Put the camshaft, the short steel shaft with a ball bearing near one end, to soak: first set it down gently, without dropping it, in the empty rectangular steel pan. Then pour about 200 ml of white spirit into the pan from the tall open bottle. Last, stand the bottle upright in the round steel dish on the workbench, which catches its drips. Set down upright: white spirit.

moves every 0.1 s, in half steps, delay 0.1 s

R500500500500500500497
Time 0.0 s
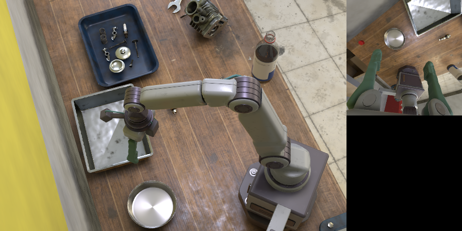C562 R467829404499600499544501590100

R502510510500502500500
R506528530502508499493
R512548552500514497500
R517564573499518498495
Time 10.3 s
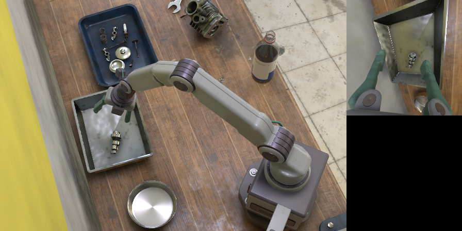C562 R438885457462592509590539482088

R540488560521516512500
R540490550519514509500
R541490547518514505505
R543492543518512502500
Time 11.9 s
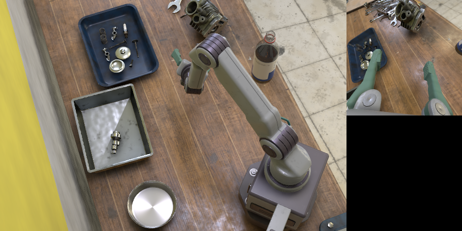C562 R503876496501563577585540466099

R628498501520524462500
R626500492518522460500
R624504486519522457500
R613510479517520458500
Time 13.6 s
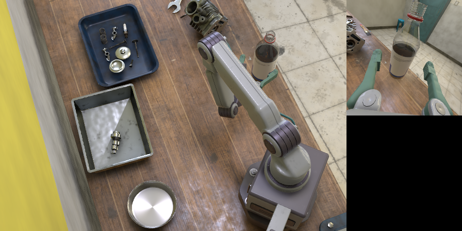C562 R556881495550526583586500448099

R527514545
R523514540
R520512535
R518510529
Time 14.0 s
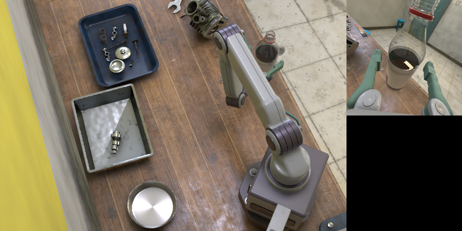C562 R562884505550526583586500448099

R516508526
R509506516
hold
R500500500
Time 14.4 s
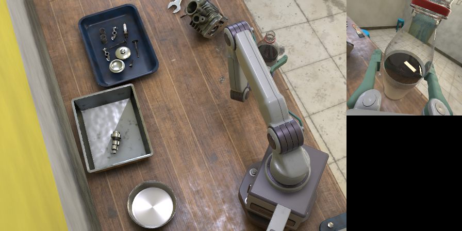C562 R565886510550526583586500448099

R500498500500500500466
hold
hold
hold
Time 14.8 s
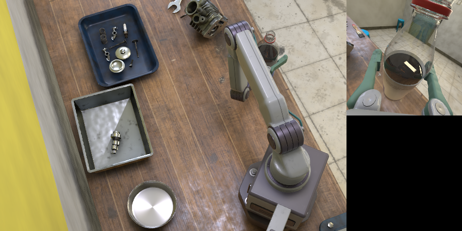C562 R565886511550526583586500448099

hold
hold
hold
hold
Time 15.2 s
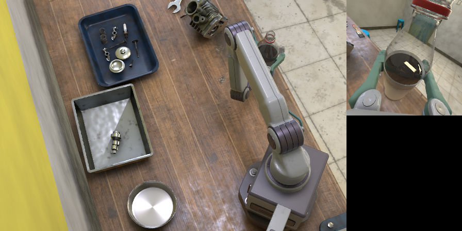C562 R565886511550526583586500448075

hold
hold
R500484500
R498464501
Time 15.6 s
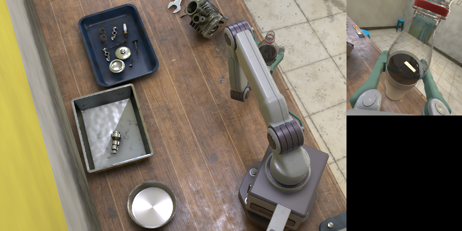C562 R565886510550526583586500449069

R486444505500496500500
R468436510500488500500
R435442519500476497500
R405454525500466497500
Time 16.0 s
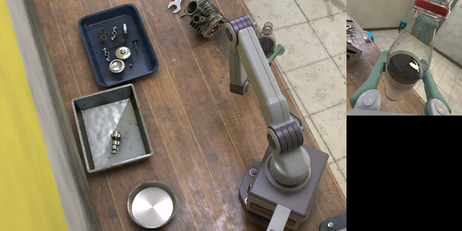C562 R560874512545526586589500454069

R387466523499460496500
R381476518499458496500
R375484510500456493500
R373488504499456491500
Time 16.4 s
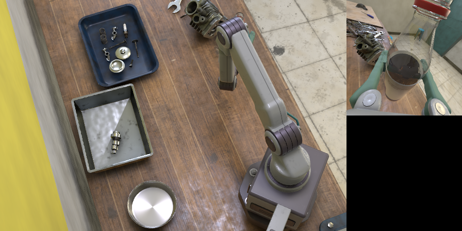C562 R535868516519526595598496482069

R374490495499456491500
R376494487500456490500
R375496478502456486500
R377498472504456485500
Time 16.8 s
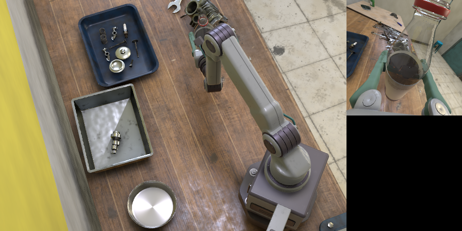C562 R508866515489526596598488514069

R379500463505458482500
R385502454506458481500
R387502447508458480500
R391502442511458478500
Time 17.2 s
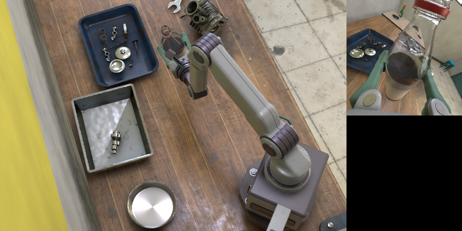C562 R482866506463525590587474543069

R397502441517460476500
R407504438522462475500
R419504440523464474500
R432504445523470474500
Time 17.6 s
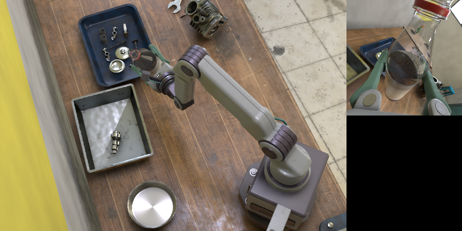C562 R460867493443522579565453560069

R448504454523476477500
R463504465523482481500
R476500476520488486500
R484500484514492488500
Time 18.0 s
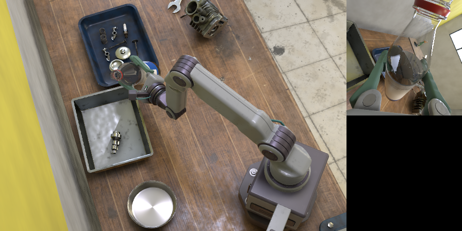C562 R450868484434519573546434559069

R491500491507496493500
hold
hold
hold
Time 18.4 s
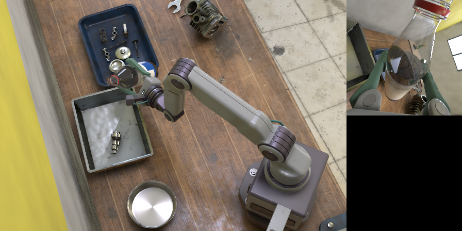C562 R448869482433519572542430557069

R501498502502500499500
R501500502503500498500
R503504505510500493500
R507510510516500488500
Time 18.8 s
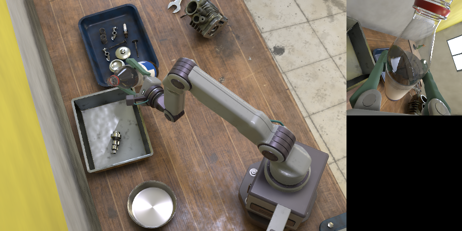C562 R448869482433518572541428556069

R510516515525500483500
R513524515530500476500
R513528515533500474500
R509530513534500476500
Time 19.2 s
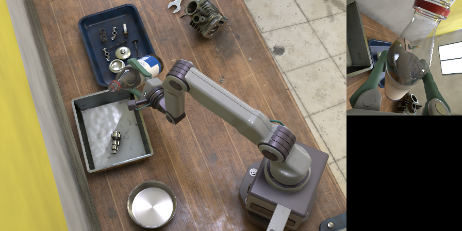C562 R451873485435513575530414541069

R507528510531500478500
R505526507525500480500
R503522505522500482500
R502518503520500486500
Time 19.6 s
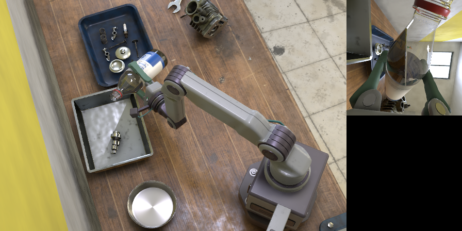C562 R452880487437507577516404521069

R501514502515500487500
R500510500512500489500
R500506500511500492500
R500504500510500493500
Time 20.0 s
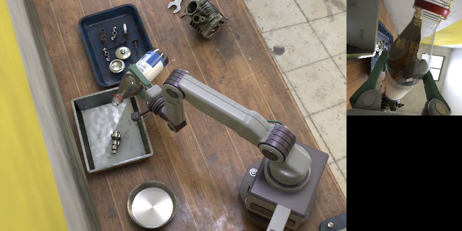C562 R452883488437503578507401510069

R500502500510500493500
R500500500508500494500
hold
hold
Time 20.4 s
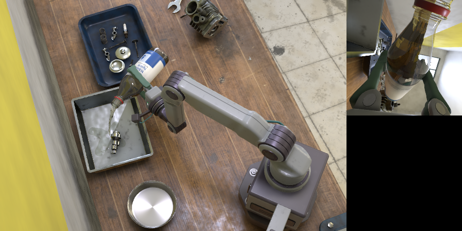C562 R452883488438501578503400504069

hold
hold
hold
hold
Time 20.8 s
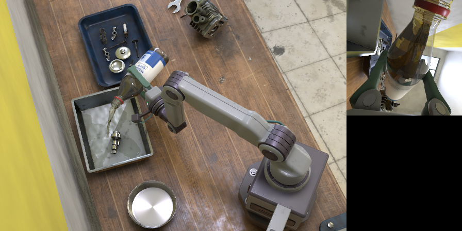C562 R452883488437501578503400504069

hold
hold
hold
hold
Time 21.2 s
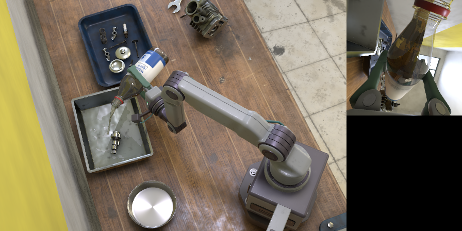C562 R452883488437501578503400504069

hold
hold
hold
hold
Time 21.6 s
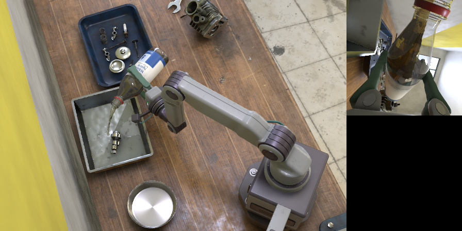C562 R452883488437501578503400504069

hold
hold
hold
hold
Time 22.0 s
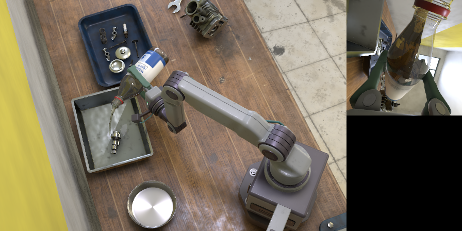C562 R452883488437501578503400504069

hold
hold
R500500500503500498500
R500500500505500497500
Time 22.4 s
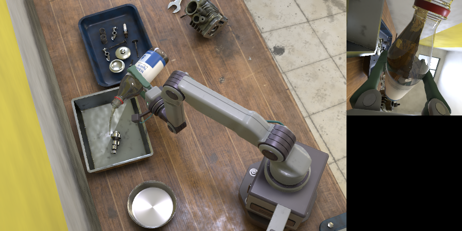C562 R452883488437501578503400504069

R500500500505500497500
R499498498
R499498498503500498500
hold
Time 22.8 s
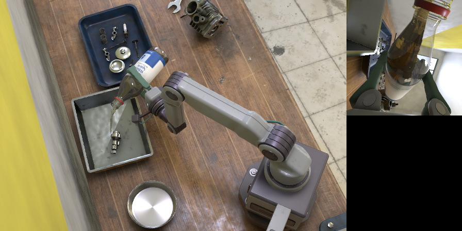C562 R452883488438500578501400501069

hold
hold
hold
hold
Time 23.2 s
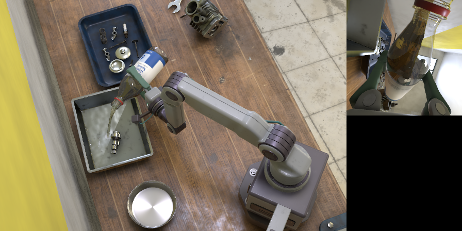C562 R452883488438500578501400501069

hold
hold
hold
hold
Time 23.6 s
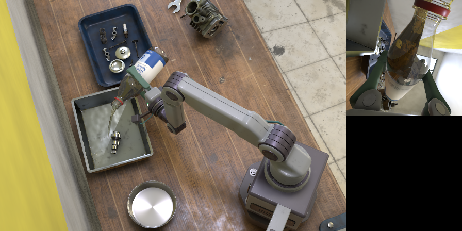C562 R452883488438500578501400501069

hold
hold
hold
hold
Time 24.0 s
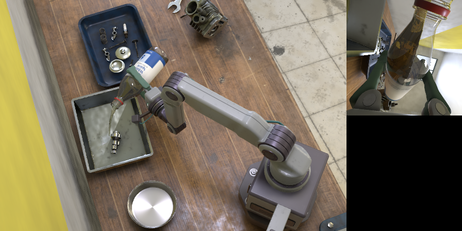C562 R452883488438500578501400501069

hold
hold
hold
hold
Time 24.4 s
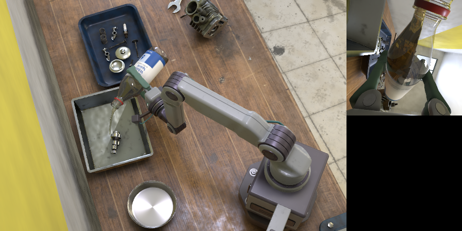C562 R452883488438500578501400501069

hold
hold
hold
hold
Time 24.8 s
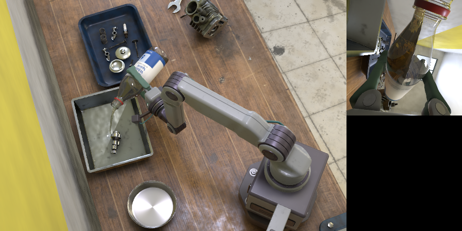C562 R452883488438500578501400501069

hold
R500500500498500501500
R501498502492500506500
R501494502485500510500
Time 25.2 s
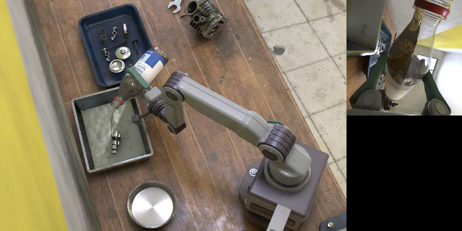C562 R452883488438500578502400502069

R500486500479500515500
R499478498475500517500
R498472497474500518500
R497468495472500520500
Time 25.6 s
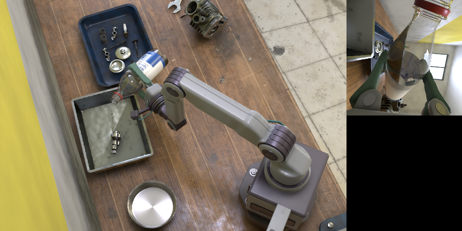C562 R452880487437506577514403519069

R494468492469500522500
R492468489467500523500
R488468484468500525500
R486470480468500525500
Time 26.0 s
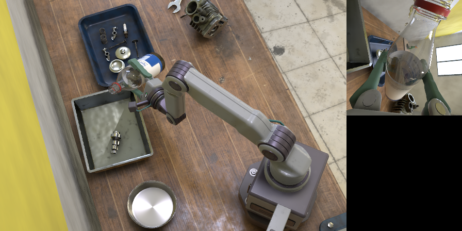C562 R451873485435514575530414542069

R484474474466496524500
R483480468464492525500
R482488457463486524500
R481492445463478521500
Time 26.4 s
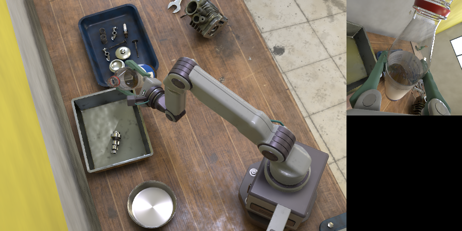C562 R447868479429520567543436564069

R480494433465472520500
R480494423467468516500
R481494413469464512500
R484496404473462510500
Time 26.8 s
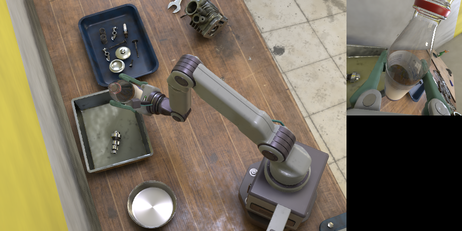C562 R443867464414524544533462586069

R491496396473460507500
R498496389475456506500
R505498386480454502500
R513500383483454500500
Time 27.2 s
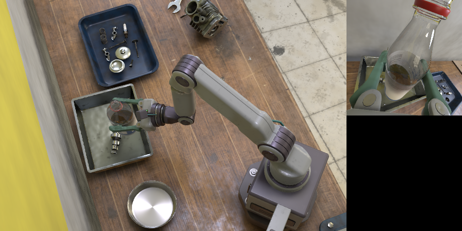C562 R441867441404526511506481598069

R522500382484452499500
R530500379484450499500
R538502380488450496500
R547504383490452497500
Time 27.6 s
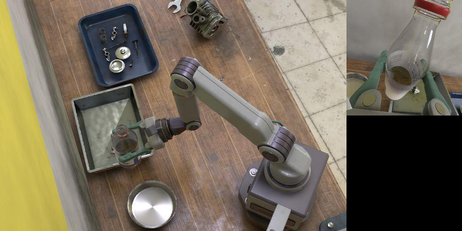C562 R446867415407526474472494596069

R555508390493452497500
R556510402496454498500
R552510422496462498500
R545514439497470500500
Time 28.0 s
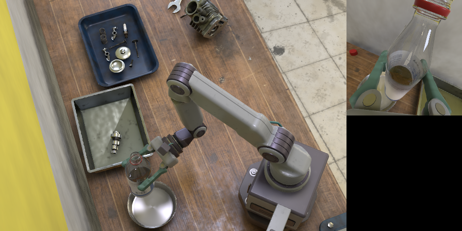C562 R457869393422526444442499581069

R533516457500478500500
R522516475500486500500
R512510489
R503504498
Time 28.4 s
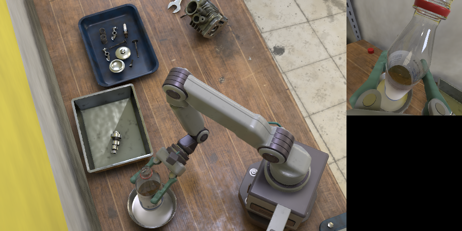C562 R464872385430526433431500572069

hold
hold
hold
R500504500
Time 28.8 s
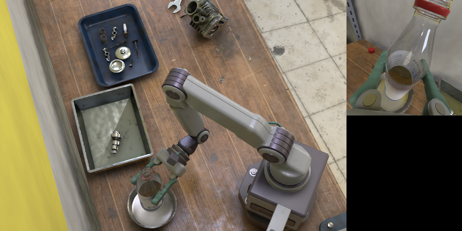C562 R464873385430526433431500572069

R500508500
R500510500
R498510501
R498510501
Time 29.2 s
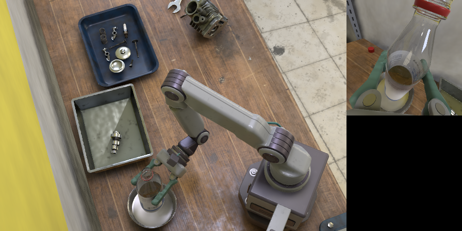C562 R464874385430526433431500572069

R500510500
R502508499
R500508500
R500510500
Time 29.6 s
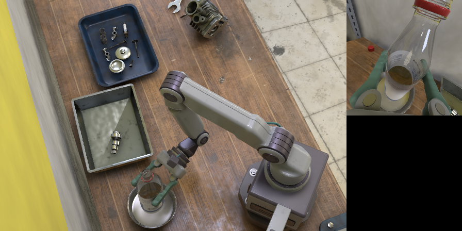C562 R464877385430526433431500572069

R500510500
R500510500
R500510500
R501510502
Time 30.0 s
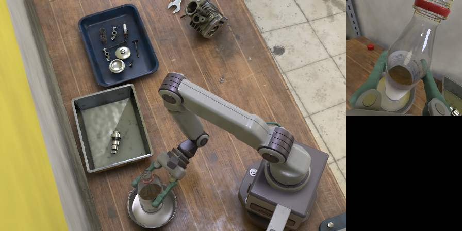C562 R464879385430526433431500572069

R501510502
R500510500
R500508500
R500508500
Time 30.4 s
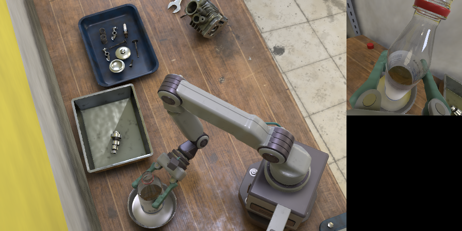C562 R464881385430526433431500572069

R500510500
R500510500
R500500500
hold
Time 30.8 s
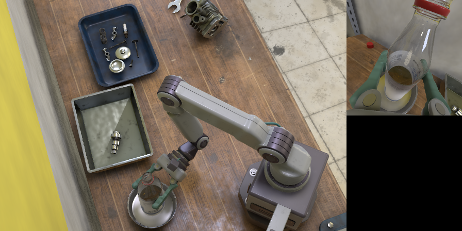C562 R464883385430526433431500572069

hold
hold
hold
hold
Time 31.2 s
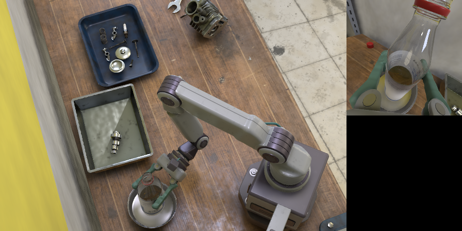C562 R464883385430526433431500572069

R500500500500500500531
hold
hold
hold
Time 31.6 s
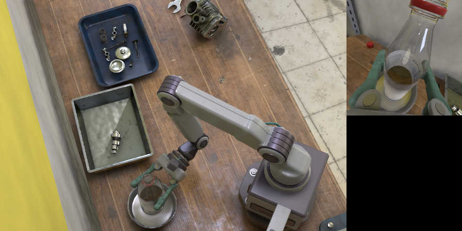C562 R464883385430526433431500572090

R501500502
R510496510
R523490523
R537486535
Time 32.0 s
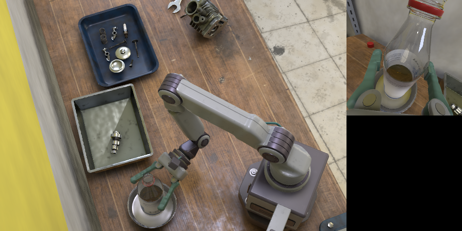C562 R465882386430526433431500572100

R544482542
R549480546
R552480549
R542484542
